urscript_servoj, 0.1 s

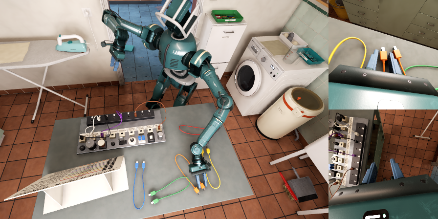R joints 122 43 -95 113 -86 94 84, 452 -172 282, 40 -10 -91, -26 -97 0, 40. L joints 85 64 -118 66 -147 47 101, 559 663 15, 46 69 -56, 83 -56 0, 28. Torso joints 386. Base. Camera 854 560 968, -46 -34 -82, -66 75 6
servoj([2.1286, 0.7492, -1.6507, 1.9749, -1.5051, 1.6429, 1.4591]) # right
rq_move(162) # right
servoj([1.4918, 1.1101, -2.0668, 1.1524, -2.5711, 0.8162, 1.7695]) # left
rq_move(190) # left
set_torso([0.386])
set_base([0.000, 0.000, 0.0000])

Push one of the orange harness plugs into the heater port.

servoj([2.1288, 0.7480, -1.6506, 1.9737, -1.5049, 1.6432, 1.4590]) # right
servoj([1.4905, 1.1091, -2.0666, 1.1483, -2.5687, 0.8125, 1.7674]) # left
rq_move(255) # left
